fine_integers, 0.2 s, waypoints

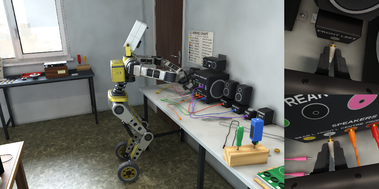R 561 -167 60, 57 9 -82, 16 -99 0, 11. L 628 2 33, 56 9 -82, 16 -99 0, 10. Base. Camera -174 -1904 698, 15 93 -33, 98 -17 -4
56104,-16720,5994,-29412,-2382,-9258,1058,62802,213,3297,-29407,-2370,-9241,1027,0,0,0

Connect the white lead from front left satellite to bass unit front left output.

56550,-16735,5993,-29409,-2375,-9272,44,63339,240,3297,-29406,-2373,-9255,24,-12,0,-2
